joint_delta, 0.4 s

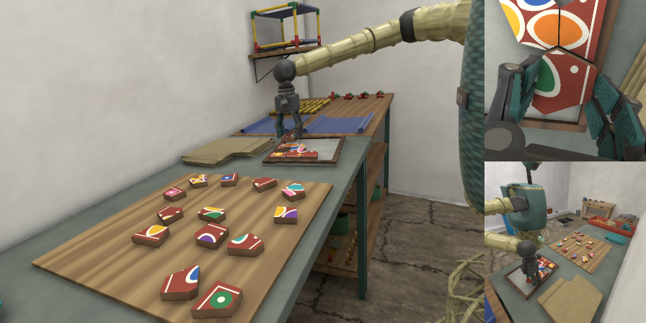R joints 110 79 59 109 90 79 -51, 631 -526 62, 0 0 -100, 99 -17 1, 62. Torso joints 612. Base. Camera 328 579 344, 41 -86 -31, -91 -38 -13

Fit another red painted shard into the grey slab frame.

R495499496497497492499489 B500500500
